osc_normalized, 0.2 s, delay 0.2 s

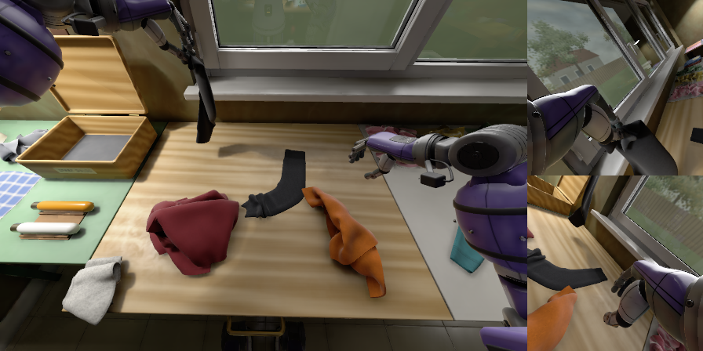R 471 -263 932, 16 8 -98, 87 46 18, 40, tips 15 19 124, 21 74 126, 4 74 125, -12 75 122. L 655 177 1140, 35 -40 -84, -56 63 -53, 2, tips 14 -32 125, 20 -48 125, 4 -50 126, -13 -47 121. Base. Head 0 53. Camera 165 0 1293, 61 0 -79, 0 -100 0

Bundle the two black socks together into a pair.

[0.000, 0.000, 0.000, 0.000, 0.000, 0.000, 0.16, 0.000, 0.000, 0.000, 0.000, 0.000, 0.000, 0.000, 0.000, 0.000, 0.000, 0.000, 0.000, 0.009, -0.152, 0.000, -0.013, -0.009, -0.065, 1.00, 0.000, 0.000, 0.000, 0.000, 0.000, 0.000, 0.000, 0.000, 0.000, 0.000, 0.000, 0.000, 0.000, 0.000, 0.000, 0.000, 0.000]
